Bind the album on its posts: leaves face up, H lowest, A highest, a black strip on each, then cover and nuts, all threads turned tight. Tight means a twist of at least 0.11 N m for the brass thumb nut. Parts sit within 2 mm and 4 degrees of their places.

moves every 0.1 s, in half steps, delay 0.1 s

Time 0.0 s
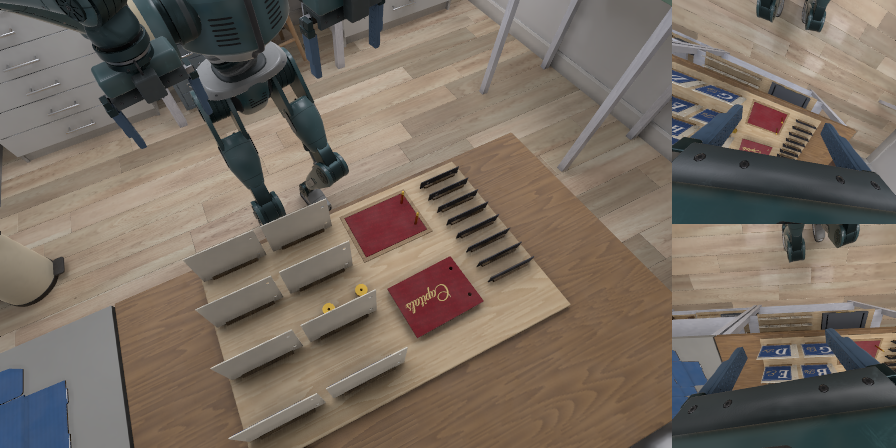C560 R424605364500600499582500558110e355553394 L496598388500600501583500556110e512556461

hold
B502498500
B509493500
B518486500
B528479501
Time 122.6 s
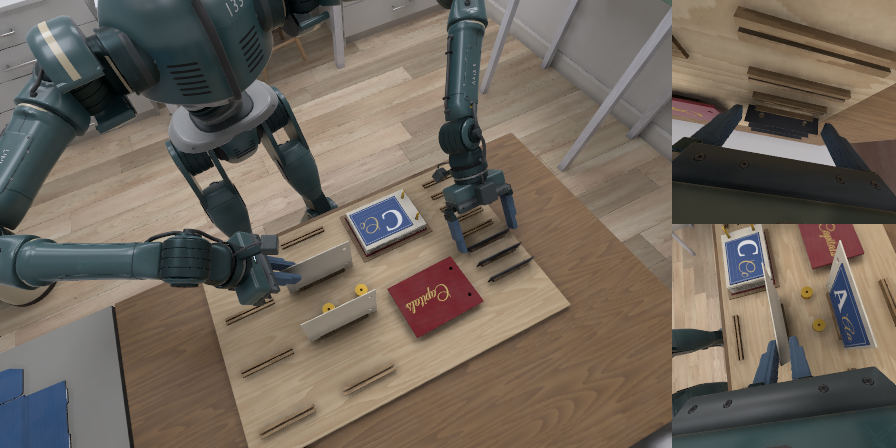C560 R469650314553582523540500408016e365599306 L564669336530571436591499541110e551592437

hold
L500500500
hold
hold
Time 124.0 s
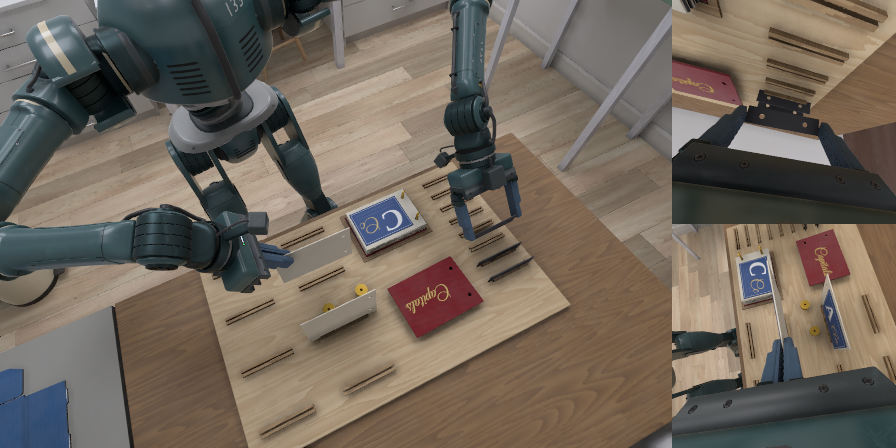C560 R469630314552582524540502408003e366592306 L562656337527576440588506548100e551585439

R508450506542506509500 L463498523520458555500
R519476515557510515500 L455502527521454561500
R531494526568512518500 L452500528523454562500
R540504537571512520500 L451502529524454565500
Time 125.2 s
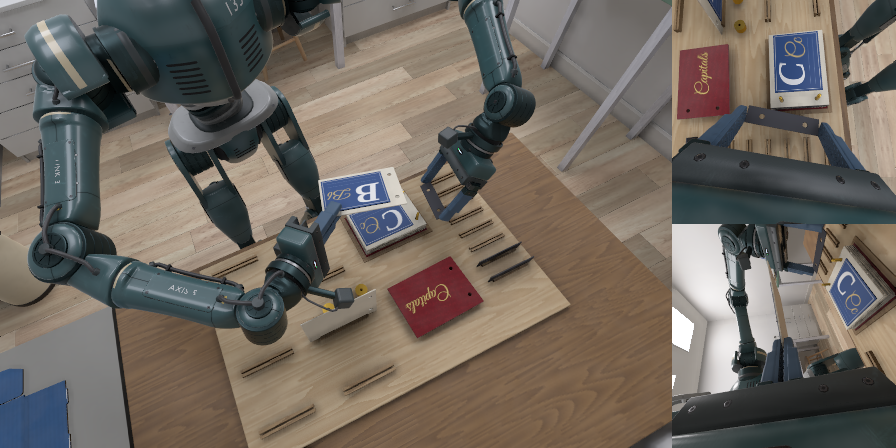C560 R492625335546509588503599488003e396614309 L534656355446580474474513596100e551590440

R527502524524506507500 L470512518513472538500
R515500513 L483510510507484522500
R505500506503500499500
hold
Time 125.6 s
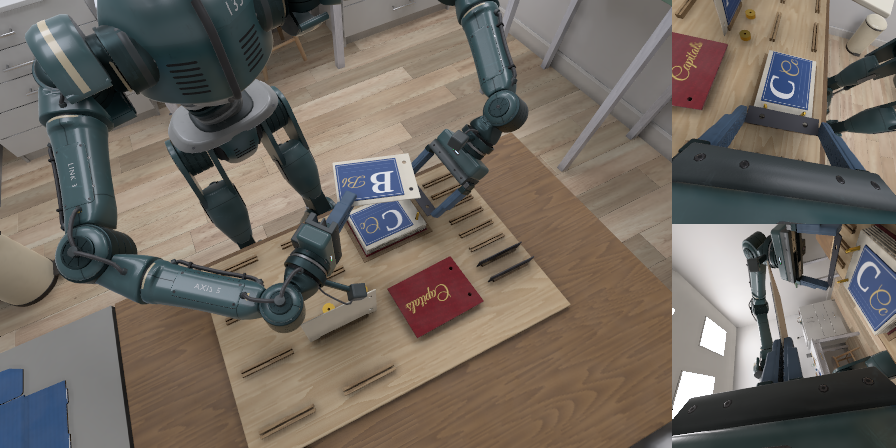C560 R496625338548501588500600500003e398617310 L530658357436571471459501591100e552594443

L500500500500500500500
hold
R500500500
hold
L492500497
L485500494
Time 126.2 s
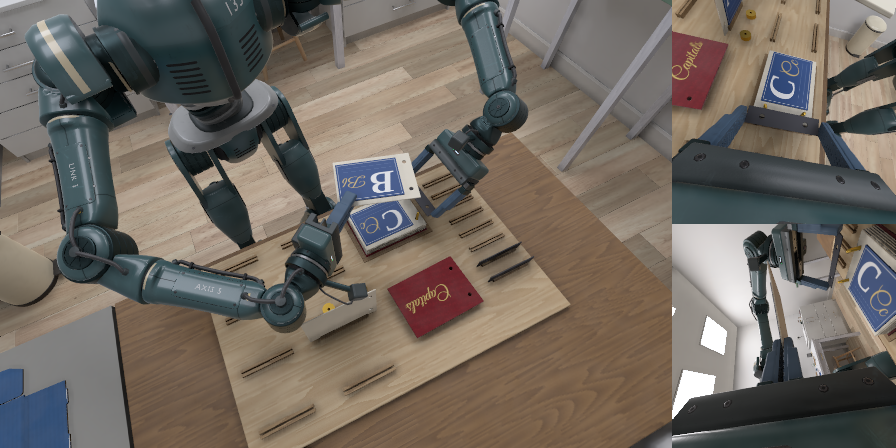C560 R496625338548500588500600500003e398618311 L530658357436571471459501591100e552594443

L480502491
L480502491
L486502493
L492502497
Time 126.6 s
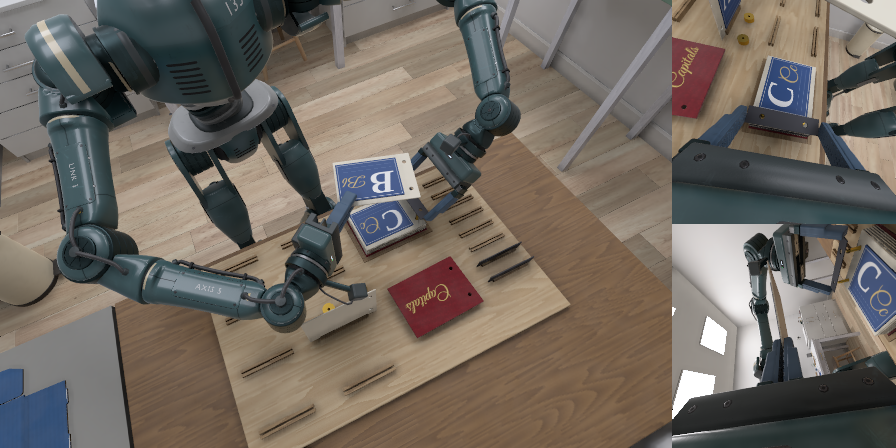C560 R496625338548500588500600500003e398618311 L526658356436571471459501591100e552594443

L498508499
L500514500
L501522498
L500524500
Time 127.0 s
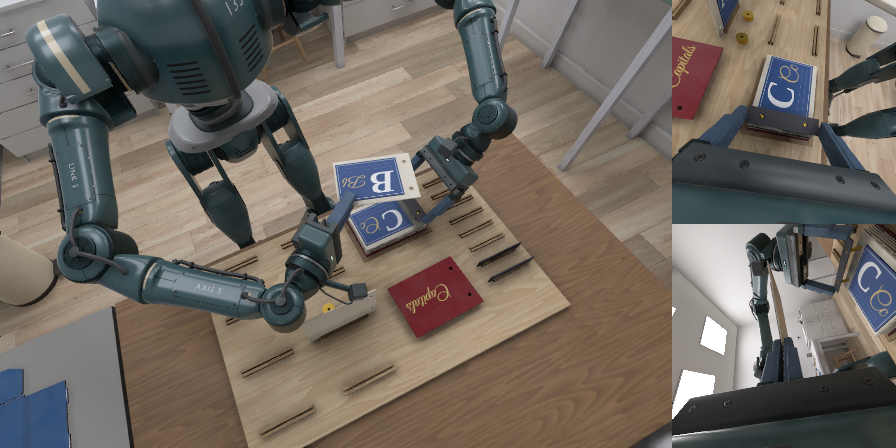C560 R496625338548500588500600500003e398618311 L526661355436571471459501591100e551595442

L500520500
hold
hold
hold
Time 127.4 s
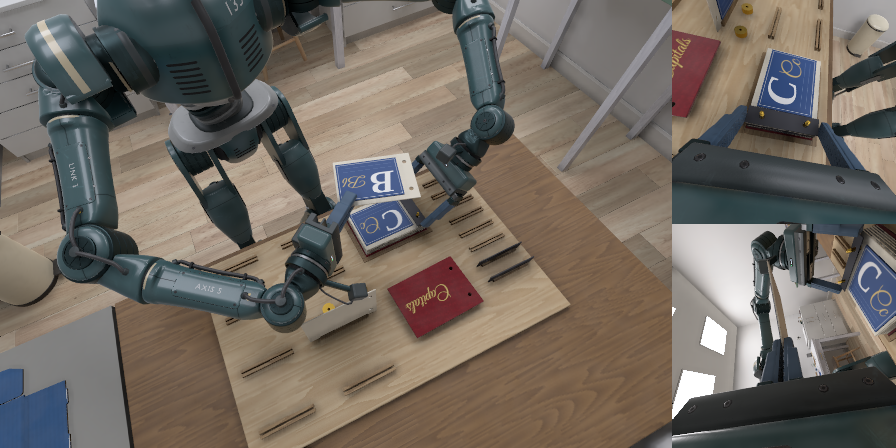C560 R496625338548500588500600500003e398618311 L526663355436571471459501591100e551597441

L502500501500500500511
hold
hold
hold
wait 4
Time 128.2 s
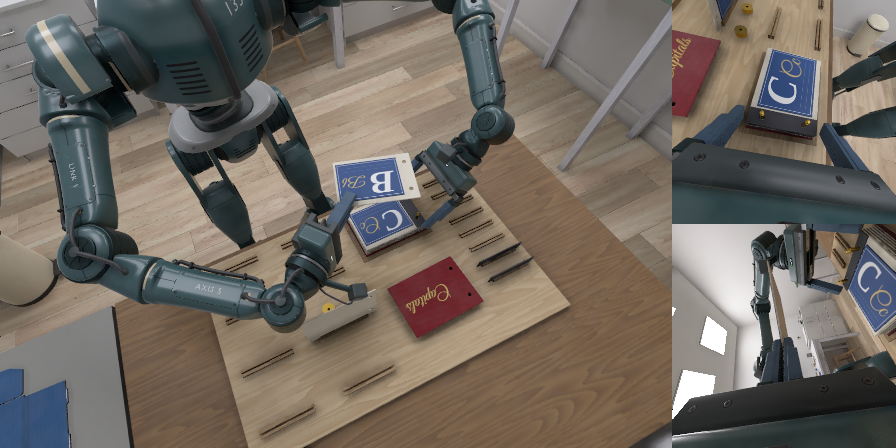C560 R496625338548500588500600500003e398618311 L526663355436571471460501591110e551597441

L498496499
L498488499
L500468500
L500440500e502470511
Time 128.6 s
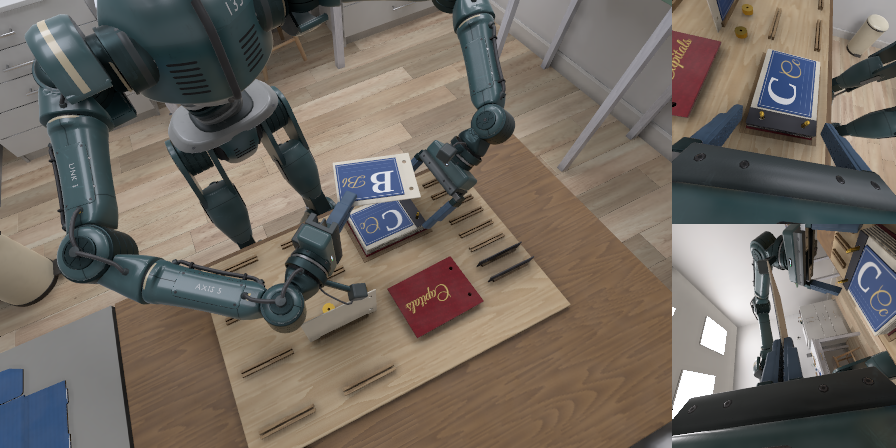C560 R496625338548500588500600500003e398618311 L526662355436571471459500591110e551596441

L499416497500502493500e500452507
L501402491505508482500
L503398488510514464500
L504398483516522445500
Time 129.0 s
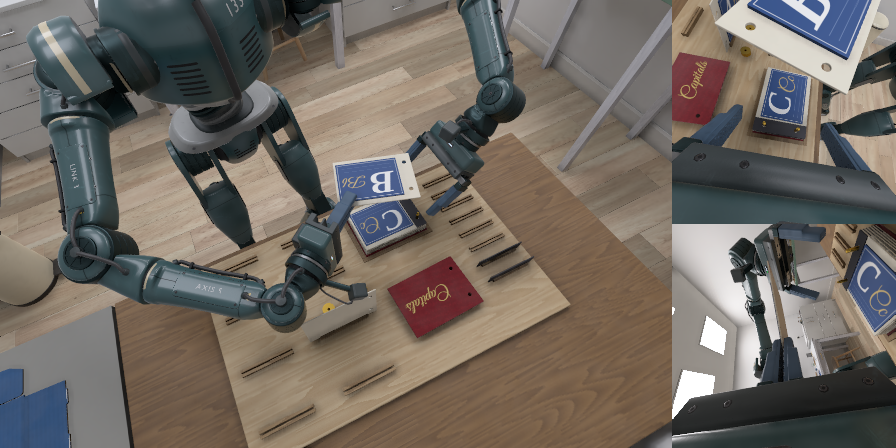C560 R496626338548500588500600500003e398618311 L526647355440575473461502592110e551588442

L504420483519526433500
L505446482521526430500e464410429
L505472486520522436500
L504488491515518450500
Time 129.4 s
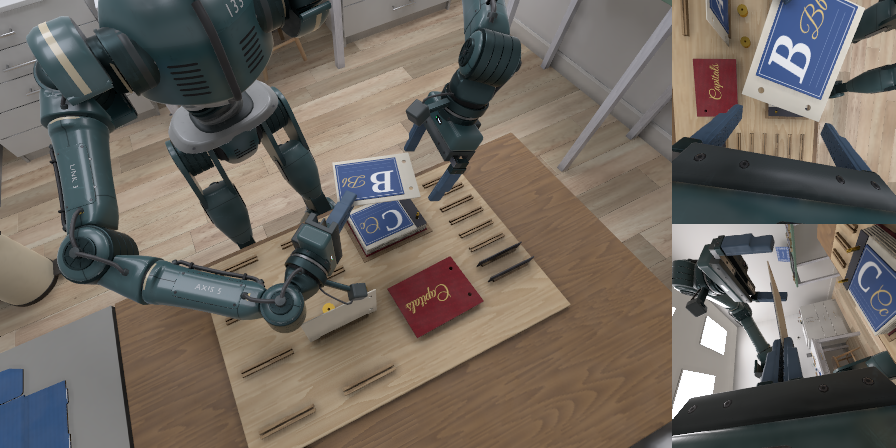C560 R496625338548500588500600500003e398618311 L527629351481598494481502598110e544566428

L502498497509512470500
L501500498503506485500
hold
hold
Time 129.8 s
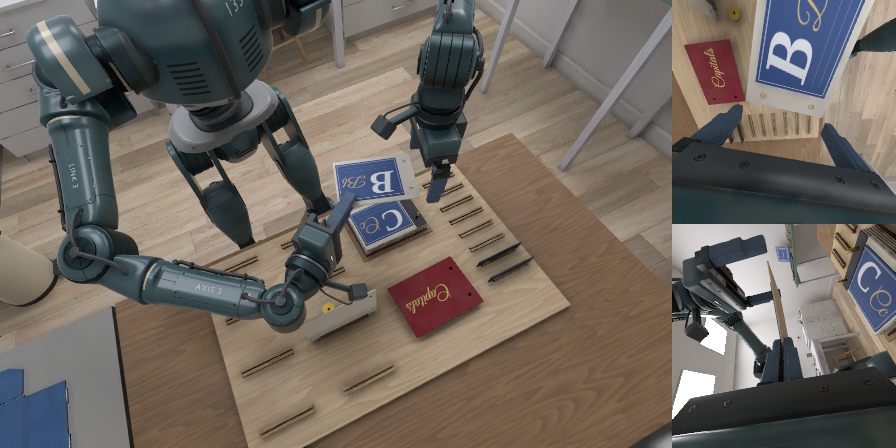C560 R496625338548500588500600500003e398618311 L528628350500600500489500599110e542563424

hold
L494502501
L487502498
L470500494499502502500
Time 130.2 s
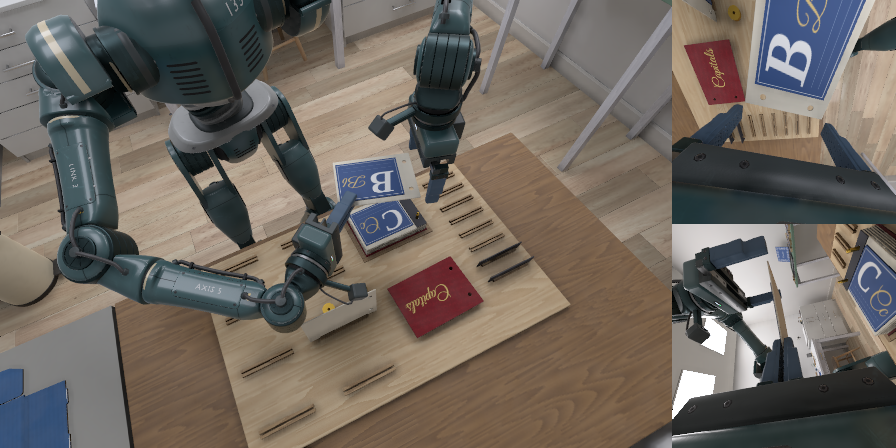C560 R496625338548500588500600500003e398618311 L526629350501600500489500599110e541563423

L460500492
L463500494
L473500496
L487500498
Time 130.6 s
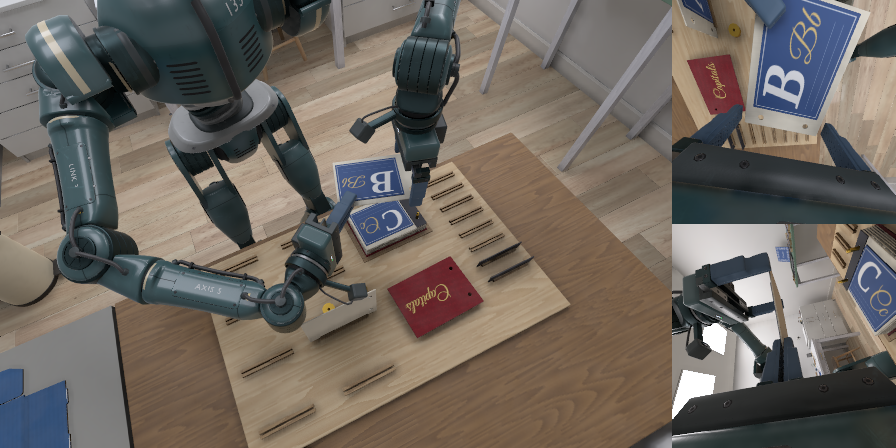C560 R496625338548500588500600500003e398618311 L520629349500600499490501599110e540562421

hold
hold
L500500500500500500484
hold
hold
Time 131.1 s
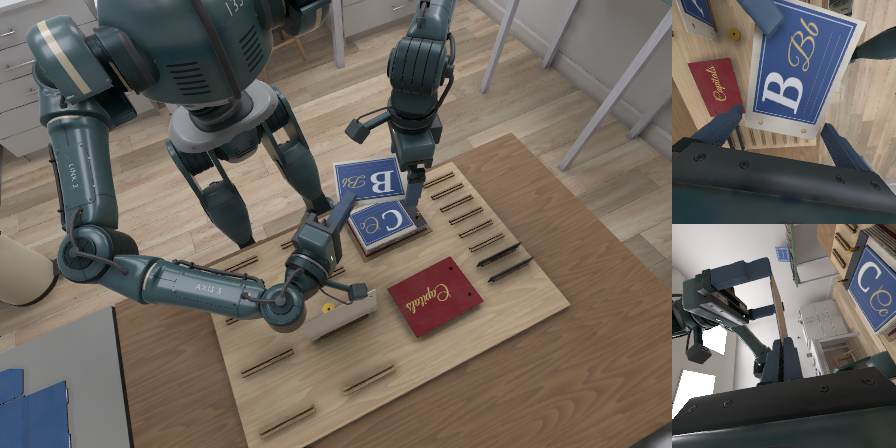C560 R496625338548500588500600500003e398618311 L519629348500600499490501599102e540562421

hold
hold
L500500500502502501494
hold
hold
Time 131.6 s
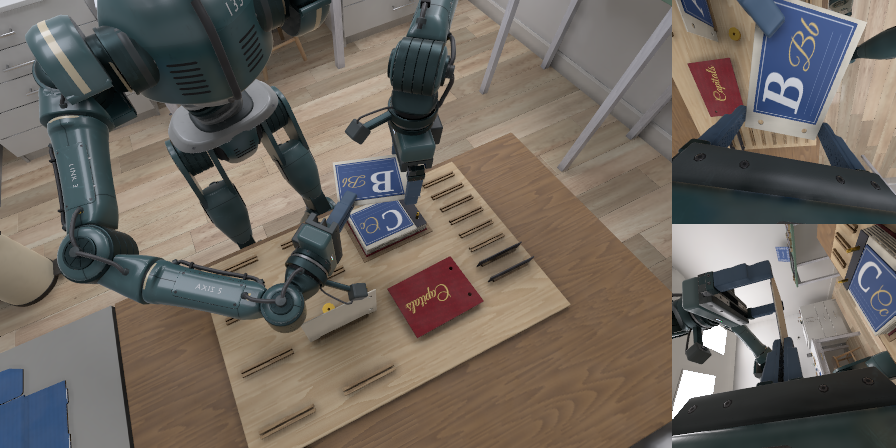C560 R496625338548500588500600500003e398618311 L519629348500600500490500599100e540562421

L499500502500500500500
hold
hold
R501500498500500500523 L500500500
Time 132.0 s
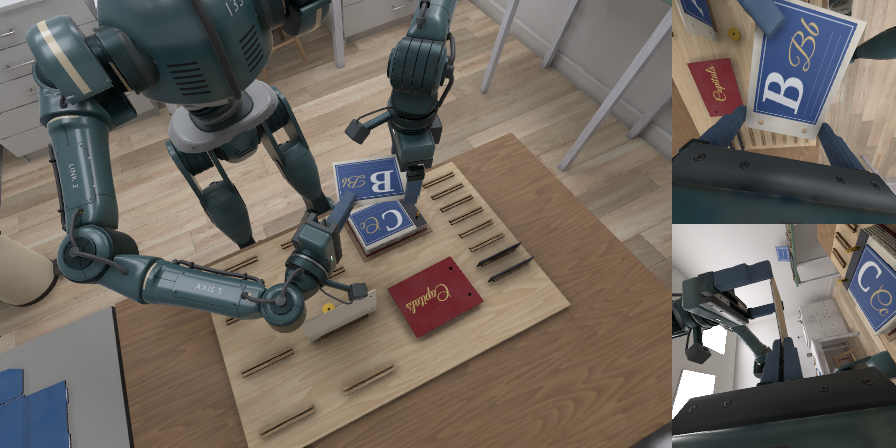C560 R496625338548500588500600500003e398618311 L519629348500600500490500599100e540562421

hold
hold
hold
hold
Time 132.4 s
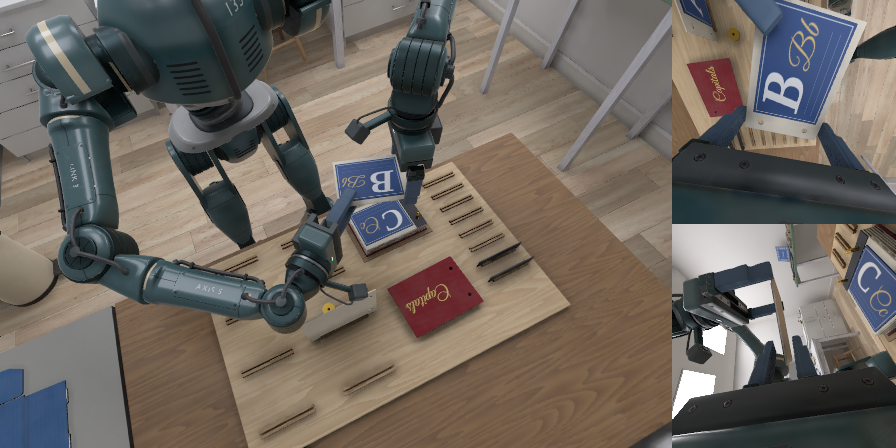C560 R496625338548500588500600500026e399618311 L519629348500600500490500599100e540562421

hold
R498500499
R492500487
R485500473
R473500450496500499500
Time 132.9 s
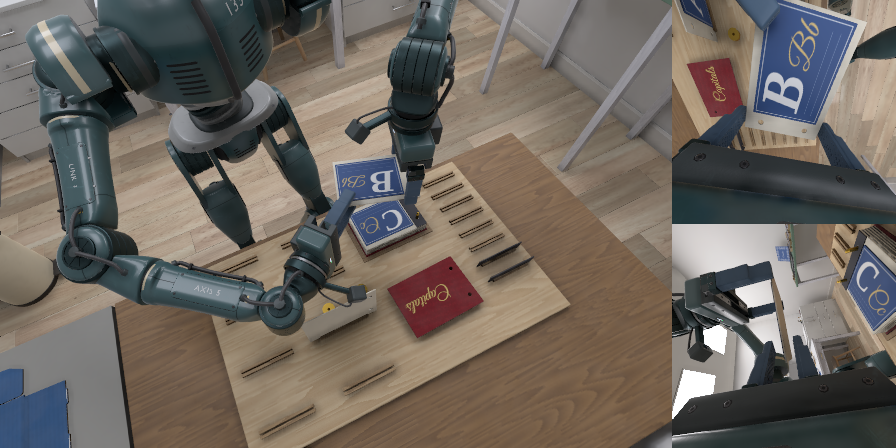C560 R495625336548500588500600500026e398617310 L519629348500600500490500599100e540562421

R466500436489498498500
R468498434470496491500 L499500502500496500500
R470498441449492487500 L501502503500492500500
R470498438430488481500 L503508507500486500500
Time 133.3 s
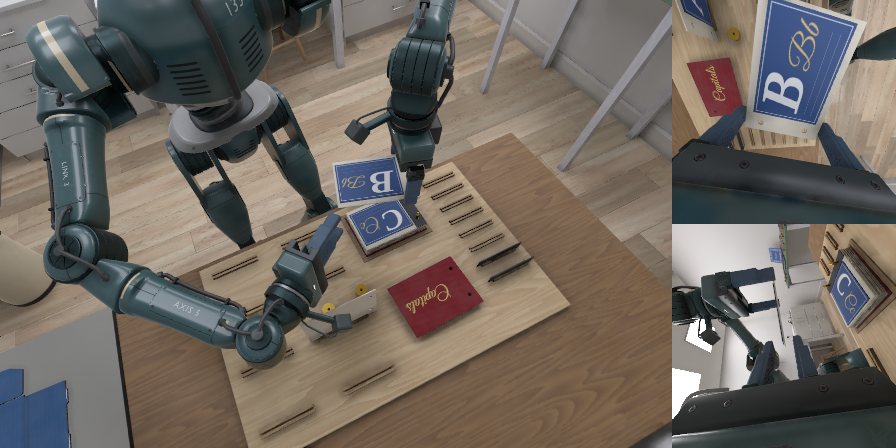C560 R489625324547511588505599485026e397614309 L519629349500600500488500599100e540562421

R468500430418486478500 L502520511500480500500e501496506
R466502426412486476500 L500538510500478500500
R466500426412486476500 L500552510500476500500
R466502426414486477500 L502566511501476498500
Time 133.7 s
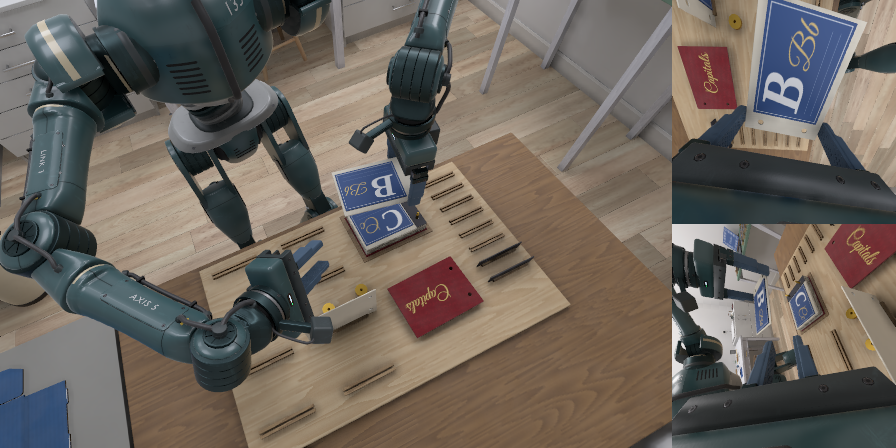C560 R482625310544552573522572434026e393601306 L519634350500600500475500597100e540562421

R468504427414486477500 L502570511501478498500
R468520430417488477500 L500572507500484500500
R470536434423488478500e431486499 L499570504500488500500e503524488
R478554451443490485500 L501562503e502520487
